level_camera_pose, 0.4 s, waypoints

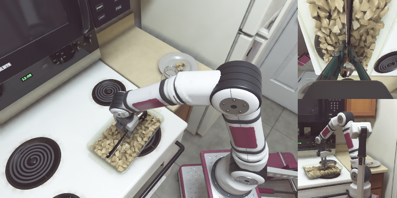R -84 786 400, 1 99 14, -83 -7 56, 16. Camera 1780, 0 81 58, 100 0 0
R479697350501599514417493556016

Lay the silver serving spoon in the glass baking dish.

R479696350501599514417493556026
